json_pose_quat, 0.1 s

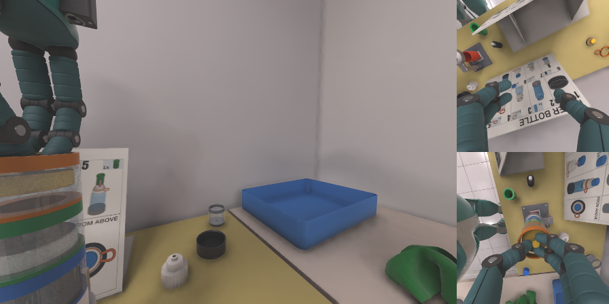R 331 125 277, 0 0 -100, 97 26 0, 1, tips 0 -9 146, 12 11 147, -12 8 147. L 404 442 339, 0 -1 -100, 14 99 -1, 67, tips 0 43 145, 12 -42 146, -12 -42 147. Base. Camera 196 -12 281, 99 -13 -7, -13 -99 0
{"right": {"position": [0.331, 0.125, 0.277], "rotation": [0.000, -0.610, -0.793, 0.001], "gripper": 0.001, "thumb": [0.000, -0.009, 0.146], "index": [0.012, 0.011, 0.147], "middle": [-0.012, 0.008, 0.147]}, "left": {"position": [0.404, 0.442, 0.339], "rotation": [0.001, 0.069, 0.998, -0.004], "gripper": 0.067, "thumb": [0.000, 0.043, 0.145], "index": [0.012, -0.042, 0.146], "middle": [-0.012, -0.042, 0.147]}, "base": [0.000, 0.000, 0.000]}

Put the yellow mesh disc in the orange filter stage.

{"right": {"position": [0.331, 0.124, 0.278], "gripper": 0.000, "thumb": [0.000, -0.008, 0.145], "index": [0.012, 0.009, 0.146], "middle": [-0.012, 0.007, 0.146]}, "left": {"position": [0.405, 0.442, 0.339], "gripper": 0.068}}
